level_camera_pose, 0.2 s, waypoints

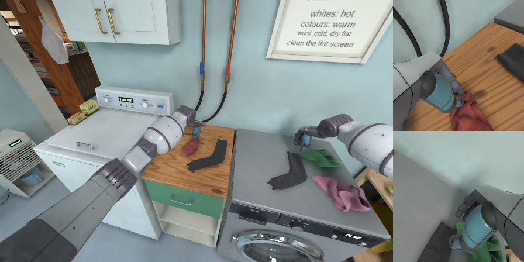R 578 587 629, -1 100 -1, 22 1 97, 47, tips 21 24 153, 30 91 154, 5 92 154. L -2 643 775, -3 100 -6, -32 -6 -94, 0, tips 19 -44 153, 29 -63 155, 6 -64 154. Base. Head 9 37. Camera 1520, 0 61 80, 100 0 0
R644647407499600499522501597047t500500500i500500500m500500500 L500661444497600494468494406000t500500500i500500500m500500500 B500500500 E500500

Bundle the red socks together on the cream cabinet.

R644647407499600499523501597047 L498656442497600493468492405000t505472490i499520491m501509495 B499500500
